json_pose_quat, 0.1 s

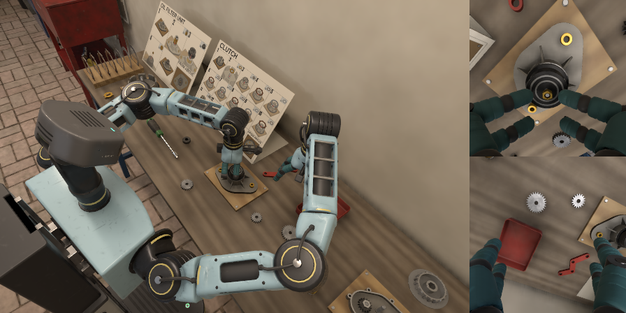R 483 -302 181, 0 0 -100, -22 97 0, 112, tips 19 -66 131, 19 66 131, -19 66 131, -19 -66 131. L 448 -75 67, 0 0 -100, -81 -59 0, 25, tips 18 18 109, 19 -23 110, -19 -23 110, -19 22 110. Base. Camera -21 -451 850, 51 40 -76, 66 -75 5
{"right": {"position": [0.483, -0.302, 0.181], "rotation": [0.000, -0.112, 0.994, 0.000], "gripper": 0.112, "thumb": [0.019, -0.066, 0.131], "index": [0.019, 0.066, 0.131], "middle": [-0.019, 0.066, 0.131], "ring": [-0.019, -0.066, 0.131]}, "left": {"position": [0.448, -0.075, 0.067], "rotation": [0.001, -0.892, 0.452, 0.002], "gripper": 0.025, "thumb": [0.018, 0.018, 0.109], "index": [0.019, -0.023, 0.110], "middle": [-0.019, -0.023, 0.110], "ring": [-0.019, 0.022, 0.110]}, "base": [0.000, 0.000, 0.000]}

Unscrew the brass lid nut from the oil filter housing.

{"right": {"rotation": [0.001, -0.112, 0.994, 0.000]}, "left": {"position": [0.448, -0.076, 0.067], "gripper": 0.016, "thumb": [0.018, 0.015, 0.109], "index": [0.019, -0.017, 0.109], "middle": [-0.019, -0.017, 0.109], "ring": [-0.019, 0.015, 0.109]}}
